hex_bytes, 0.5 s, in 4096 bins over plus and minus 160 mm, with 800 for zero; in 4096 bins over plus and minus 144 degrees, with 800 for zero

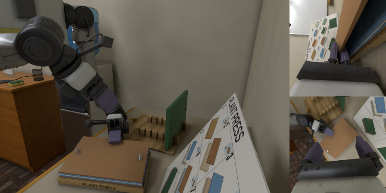R -113 147 429, 45 78 43, 67 2 -74, 94. L -95 334 521, 12 14 -98, 3 99 14, 8. Base. Camera 392, 0 32 95, 100 0 0

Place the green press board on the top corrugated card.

8008008008008008000007C4803746800800800D80800800800
